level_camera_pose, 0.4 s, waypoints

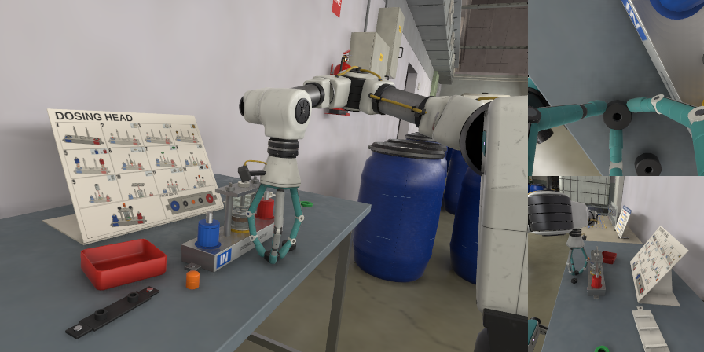R 43 291 675, 0 100 0, -2 0 100, 26, tips 0 -18 199, 18 10 199, -17 10 200. Base. Camera 308, 2 19 98, 100 -9 0
R511573419500600500498500600026t500500500i500500500m500500500 B500500500

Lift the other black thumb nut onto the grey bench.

R511572419500600500497500600029t500497500i502501500m498501500
